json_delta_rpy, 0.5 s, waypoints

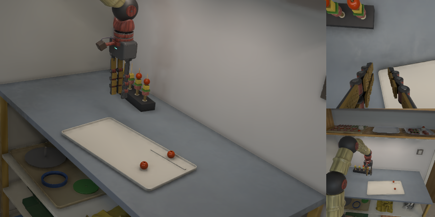R 673 91 108, 3 0 -100, 22 -98 0, 33. Base. Camera 121 -1260 691, 43 81 -40, 90 -42 12

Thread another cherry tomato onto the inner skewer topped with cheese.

{"arm": {"position": {"x": -24.9, "y": -192.7, "z": -21.5}, "rotation": {"roll": -0.6, "pitch": 1.3, "yaw": 5.1}}, "base": {"forward": 0.1, "left": 0.1, "turn_left": 0.0}}
